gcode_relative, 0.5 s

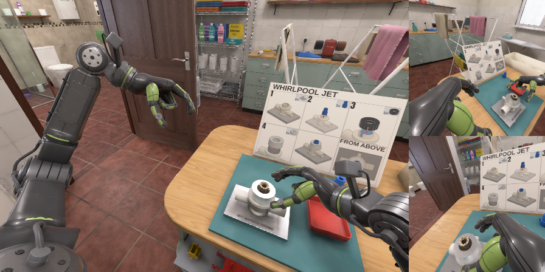R 449 45 121, -12 73 -67, 99 17 1, 77, tips 15 0 124, 23 92 125, 6 93 125, -10 40 66, -21 39 59. L 417 325 269, -12 -65 -75, -97 24 -5, 76, tips 15 -2 124, 24 -92 126, 6 -92 125, -10 -40 66, -22 -39 60. Base. Camera 97 47 489, 71 43 -56, 52 -85 0

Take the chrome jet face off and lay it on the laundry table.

T1 G91 G1 X-4.1 Y25.2 Z-17.4 A0.0 B0.0 C0.0 S60.7
T1 M100 (thumb) 0.1 6.3 0.1
T1 M100 (index) -0.1 -3.0 0.1
T1 M100 (middle) -0.1 -3.9 0.0
T1 M100 (ring) 0.0 1.0 0.1
T2 G91 G1 X0.0 Y0.0 Z0.0 A0.0 B0.0 C0.0 S76.1
